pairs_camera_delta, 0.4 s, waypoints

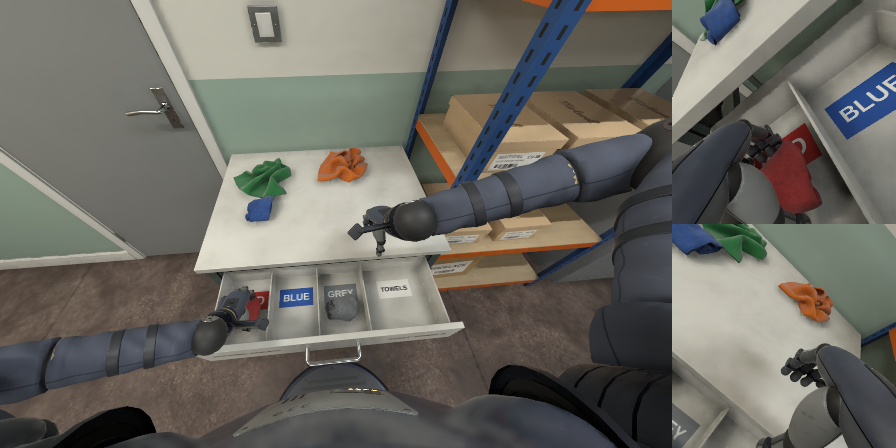R 102 37 610, 1 62 79, -23 -76 60, 76, tips 15 1 124, 21 92 125, 4 92 126, -12 93 122, -28 95 107. L -263 269 684, -1 62 79, 12 78 -61, 76, tips 15 -1 124, 21 -92 125, 4 -92 125, -13 -93 121, -27 -90 109. Base. Head -5 52. Camera 1406, 0 -62 -79

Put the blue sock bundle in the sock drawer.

R: position x=+0 y=+0 z=+0 grip=+1 thumb thumb_x=+0 thumb_y=+0 thumb_z=+0 index index_x=+0 index_y=+0 index_z=+0 middle middle_x=+0 middle_y=+0 middle_z=+0 ring ring_x=+0 ring_y=+0 ring_z=+0 little little_x=+0 little_y=+0 little_z=+0 | L: position x=-3 y=-101 z=-84 rotation rx=-1.9 ry=-0.7 rz=-2.1 grip=-1 thumb thumb_x=+0 thumb_y=+0 thumb_z=+0 index index_x=+0 index_y=+0 index_z=+0 middle middle_x=+0 middle_y=+0 middle_z=+0 ring ring_x=+0 ring_y=+0 ring_z=+0 little little_x=-1 little_y=-3 little_z=-1 | base forward=+0 left=+0 turn_left=+0.0 | head pan=+0.1 tilt=+0.0
